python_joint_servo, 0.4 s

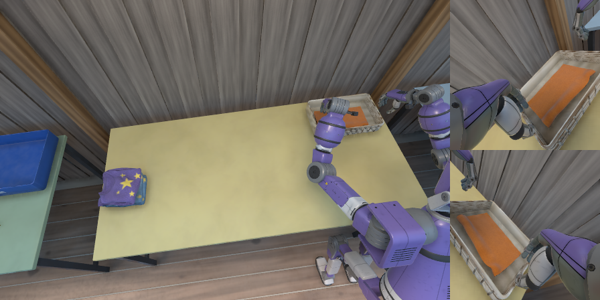R joints 96 18 -24 80 36 -95 5, 675 -154 938, 0 0 -100, 95 30 0, 36, tips 15 22 124, 21 72 125, 4 72 125, -13 73 122. L joints 97 19 -26 80 37 -94 7, 675 145 937, 0 0 -100, -95 31 0, 36, tips 15 -21 125, 21 -72 125, 4 -72 125, -13 -72 122. Torso joints 309. Base. Camera -15 692 1943, 49 -1 -87, -12 -99 -6
right.servo_j([1.677, 0.321, -0.410, 1.398, 0.628, -1.653, 0.096])
right.gripper.move(0.036)
right.move_thumb(0.015, 0.022, 0.124)
right.move_index(0.021, 0.072, 0.125)
right.move_middle(0.004, 0.072, 0.125)
right.move_ring(-0.013, 0.073, 0.122)
left.servo_j([1.688, 0.327, -0.450, 1.396, 0.651, -1.636, 0.126])
left.gripper.move(0.036)
left.move_thumb(0.015, -0.021, 0.125)
left.move_index(0.021, -0.072, 0.125)
left.move_middle(0.004, -0.072, 0.125)
left.move_ring(-0.013, -0.072, 0.122)
torso.move(0.309)
base.move(0.000, 0.000, 0.000)

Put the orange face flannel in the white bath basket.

right.servo_j([1.625, 0.355, -0.380, 1.548, 0.644, -1.700, 0.142])
right.gripper.move(0.035)
right.move_middle(0.004, 0.073, 0.125)
right.move_ring(-0.013, 0.072, 0.122)
left.servo_j([1.644, 0.365, -0.421, 1.539, 0.667, -1.683, 0.164])
left.move_index(0.021, -0.073, 0.125)
left.move_middle(0.004, -0.073, 0.126)
left.move_ring(-0.013, -0.073, 0.122)
